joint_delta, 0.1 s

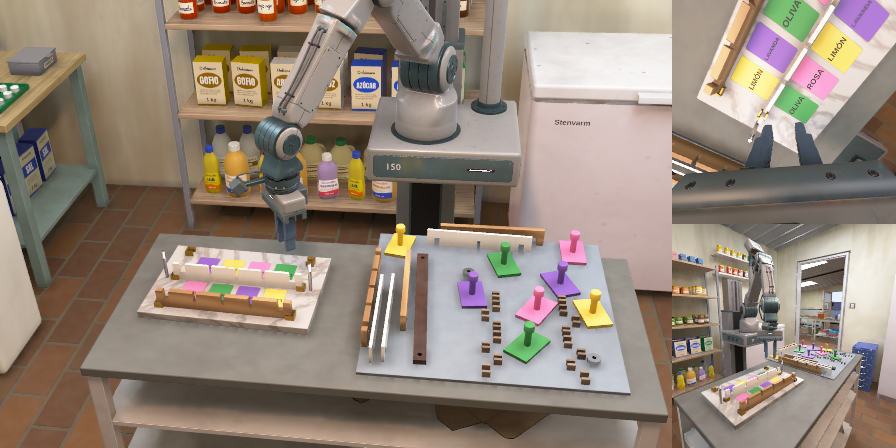R joints 19 39 -14 101 13 41 16, 517 -250 116, 0 0 -100, -82 -58 0, 27. Torso joints 422. Base. Camera 1835 69 1009, -83 -14 -54, -14 99 -3

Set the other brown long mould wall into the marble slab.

R481456564582439451351500 B500500500
